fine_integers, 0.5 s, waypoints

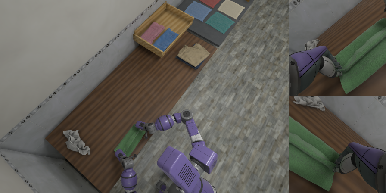R 558 -144 40, 2 0 -100, 99 11 2, 0, tips 15 37 126, 21 53 126, 4 52 126, -13 47 122. L 536 121 41, 2 -1 -100, -100 9 -2, 0, tips 15 -36 126, 22 -51 126, 2 -49 126, -13 -48 121. Base. Camera 312 140 1583, 24 -33 -91, -79 -62 2
55778,-14399,4025,20867,23317,195,41,1523,3688,12555,2135,5251,12631,393,5207,12593,-1267,4685,12194,53634,12118,4053,-21053,23152,-288,0,1468,-3567,12560,2153,-5087,12584,177,-4946,12557,-1294,-4765,12141,0,0,0

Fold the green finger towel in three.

55784,-14368,4009,20871,23318,130,6280,1514,614,12385,2048,8474,12467,372,8482,12458,-1278,8467,12215,53622,12128,4039,-21099,23202,-195,6029,1511,-712,12413,2065,-8397,12489,453,-8007,12532,-1281,-8034,12202,20,4,-2
